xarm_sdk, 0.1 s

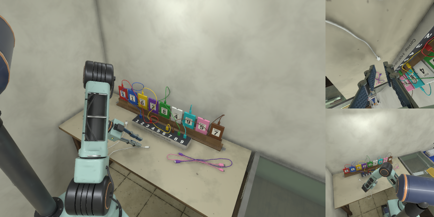R 396 248 63, 59 -46 -66, 75 62 24, 26. Base. Camera -33 -328 865, 57 53 -62, 70 -71 3
arm.set_servo_cartesian([396.4, 248.0, 62.9, 159.9, 45.1, 115.3])
arm.set_gripper_position(158)
base.move(0.0, 0.0, 0.0)

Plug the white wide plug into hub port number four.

arm.set_servo_cartesian([396.3, 245.7, 63.9, 152.2, 38.8, 105.6])
base.move(0.1, 0.1, 0.0)
